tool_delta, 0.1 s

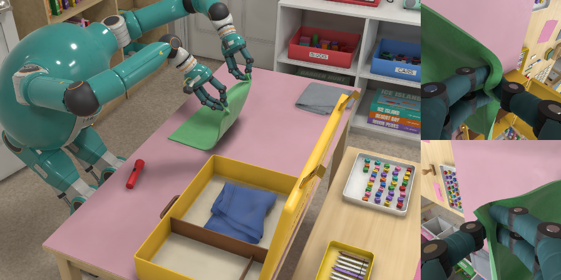R 24 772 1291, 64 76 -10, -71 63 32, 0, tips 0 -5 146, 12 6 147, -12 7 147. L 107 778 1476, 38 72 -58, 71 -63 -32, 0, tips 0 7 146, 12 -4 147, -12 -3 146. Base. Camera 978, -1 58 82, 100 1 0

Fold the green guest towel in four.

R505494522501500499501t500536474i500472483m500471483 L510506521499501500500t500465476i500526483m500527483
